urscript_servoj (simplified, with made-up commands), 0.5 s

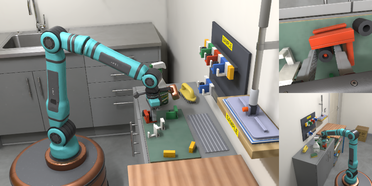R joints 26 2 110 0 68 -32, 591 -261 840, -1 1 -100, -10 99 1, 33. Base. Camera 385 -1684 1730, 9 88 -46, 99 -12 -5
servoj([0.4594, 0.0345, 1.9257, 0.0045, 1.1859, -0.5663])
rq_move(179)
set_base([0.000, 0.000, 0.0000])

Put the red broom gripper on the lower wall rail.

servoj([0.3627, 0.0810, 1.7817, -0.0887, 1.4626, -0.4499])
rq_move(200)
set_base([0.000, 0.000, 0.0001])
